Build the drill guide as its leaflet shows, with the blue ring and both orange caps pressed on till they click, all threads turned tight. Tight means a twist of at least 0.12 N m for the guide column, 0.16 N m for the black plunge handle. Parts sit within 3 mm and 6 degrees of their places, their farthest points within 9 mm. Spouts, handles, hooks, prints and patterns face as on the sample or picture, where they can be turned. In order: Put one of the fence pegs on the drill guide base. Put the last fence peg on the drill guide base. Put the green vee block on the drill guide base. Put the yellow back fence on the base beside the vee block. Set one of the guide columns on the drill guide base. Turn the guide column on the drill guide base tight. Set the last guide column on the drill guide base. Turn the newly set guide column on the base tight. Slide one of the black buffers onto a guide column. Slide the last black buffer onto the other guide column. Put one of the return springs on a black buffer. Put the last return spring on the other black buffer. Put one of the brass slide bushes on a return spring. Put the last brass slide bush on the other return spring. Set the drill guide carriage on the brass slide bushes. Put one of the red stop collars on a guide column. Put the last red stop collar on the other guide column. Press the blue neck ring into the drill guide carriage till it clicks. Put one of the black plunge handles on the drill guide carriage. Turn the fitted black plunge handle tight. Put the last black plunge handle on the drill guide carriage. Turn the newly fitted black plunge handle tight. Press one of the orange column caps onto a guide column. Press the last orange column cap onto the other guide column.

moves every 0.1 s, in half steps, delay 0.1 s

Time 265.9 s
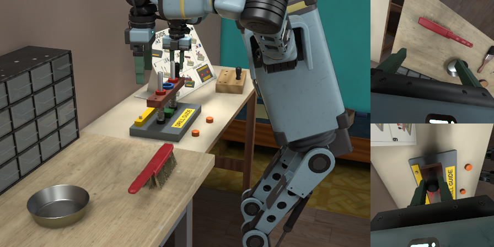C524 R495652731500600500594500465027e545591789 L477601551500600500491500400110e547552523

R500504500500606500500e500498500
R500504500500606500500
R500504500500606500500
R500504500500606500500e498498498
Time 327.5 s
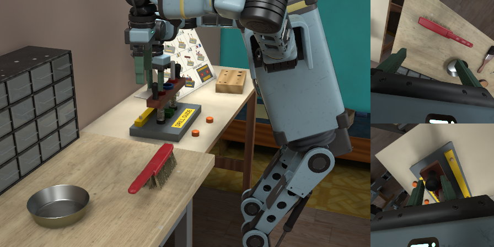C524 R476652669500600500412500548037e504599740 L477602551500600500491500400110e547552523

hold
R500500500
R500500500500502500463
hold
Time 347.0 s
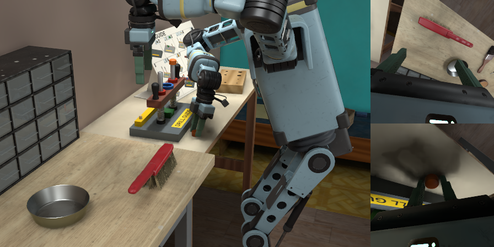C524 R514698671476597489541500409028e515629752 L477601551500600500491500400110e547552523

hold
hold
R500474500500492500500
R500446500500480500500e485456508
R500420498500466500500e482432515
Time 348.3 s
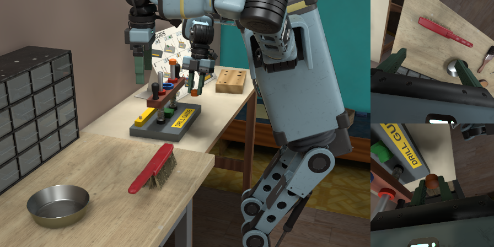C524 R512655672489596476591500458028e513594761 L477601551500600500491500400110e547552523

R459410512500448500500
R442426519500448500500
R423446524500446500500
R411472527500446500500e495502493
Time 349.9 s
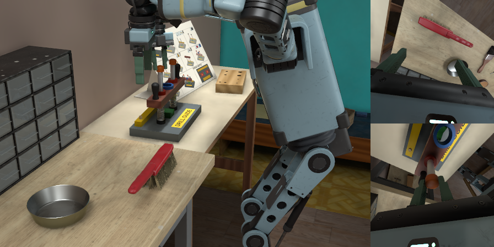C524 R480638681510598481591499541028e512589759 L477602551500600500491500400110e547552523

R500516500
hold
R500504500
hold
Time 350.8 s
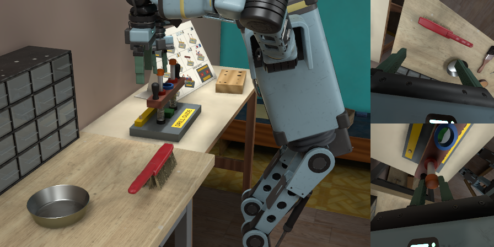C524 R480641681509598481591500541028e512591759 L477601551500600500491500400110e547552523

R500530500
R500536500
R500536500
hold
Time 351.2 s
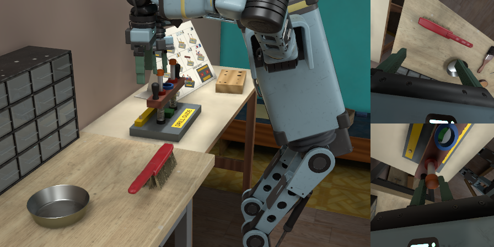C524 R480641681509598480591500541028e512592759 L477601551500600500491500400110e547552523

R502528500
R502518500
R502510500
R502502500e497492494
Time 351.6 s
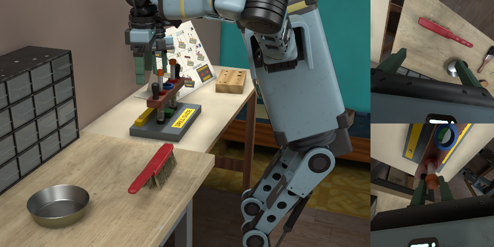C524 R480641681509598480591500541028e512592759 L477602551501600500491500400110e547552523

R502500500
hold
hold
hold
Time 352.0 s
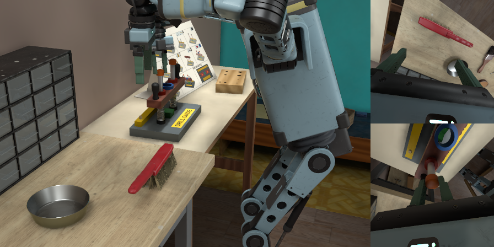C524 R480641682509598481591500541028e512591759 L477601551500600500491500400110e547552523

R502496500
R502494500
hold
R502492500
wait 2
R502492500502500498513
hold
R500500500
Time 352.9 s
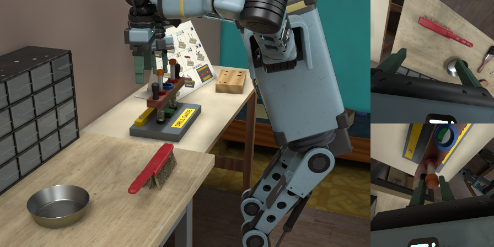C524 R480640681509598481591500541038e512590759 L477601551500600500491500400110e547552523

hold
R499490504
R497466510
R494450529
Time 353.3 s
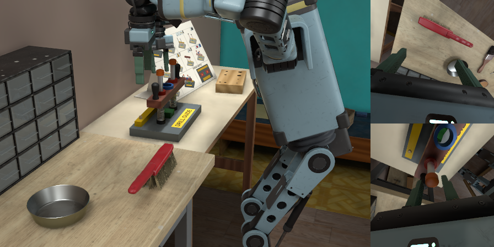C524 R480638682510598482591499541041e512589759 L476602551501600500491500400110e547552523

R488448556
R485456579498500500526e533484544
R483468591e537488547
R484476597500500500537e539494547
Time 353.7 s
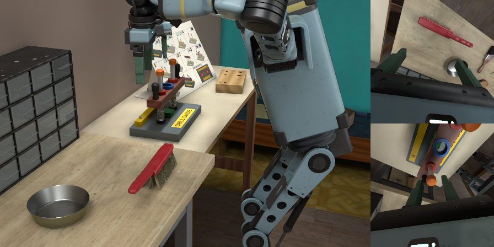C524 R478629692509598481591499541043e517586765 L477602551500600500491500400110e547552523

R484480597e539498543
R485486589e534500535
R487492575e526502526
R492498554e516500516
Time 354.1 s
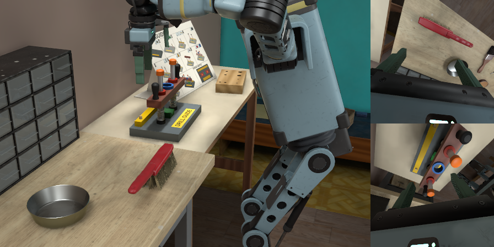C524 R474624715510598481591499541080e526585775 L477602551500600500491500400110e547552523

R495498523e507500507
R499500504
hold
hold
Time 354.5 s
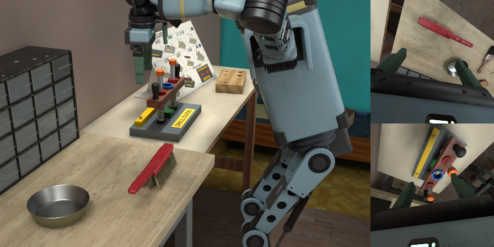C524 R473624720510598481591499541080e527586776 L477602551501600500491500400110e547552523

hold
hold
hold
hold
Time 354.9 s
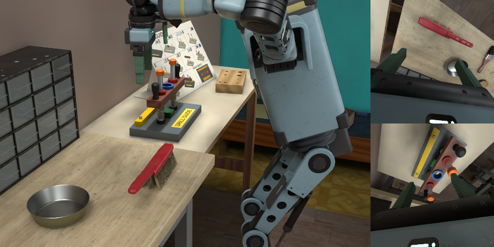C524 R473624720510598481591499541080e527585776 L477601551500600500491500400110e547552523

hold
hold
hold
hold
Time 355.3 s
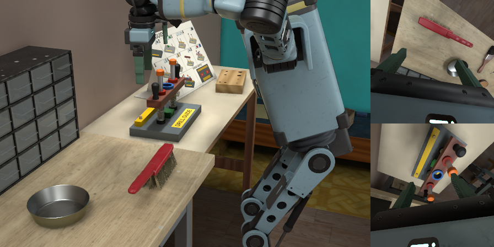C524 R473624720510598481591499541080e527586776 L477601551500600500491500400110e547552523

done
